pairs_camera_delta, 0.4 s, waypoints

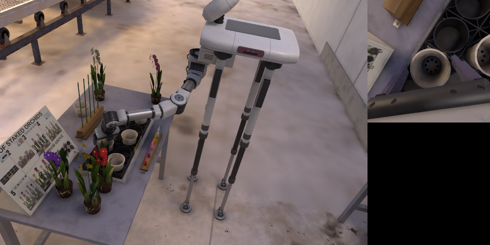R -416 91 1468, -35 48 80, 82 -26 51, 96. Base. Camera 1107, 13 -78 -61

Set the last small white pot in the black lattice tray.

position x=+2 y=-98 z=-71 rotation rx=+1.6 ry=-16.5 rz=-14.5 | base forward=+0 left=+0 turn_left=+0.0
